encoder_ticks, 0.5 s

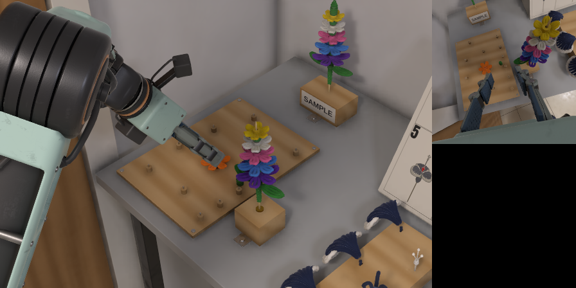R joints 33 28 54 116 104 -44 94, 584 19 155, 51 -24 -83, -41 -91 2, 53. Torso joints 307. Base. Camera -152 -437 919, 65 38 -66, 46 -89 -6
2422,2364,2668,3367,3235,1547,3117,53,307,0,0,2048

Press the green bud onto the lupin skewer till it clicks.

2303,2550,2552,3228,3088,1511,3225,53,307,0,0,2048
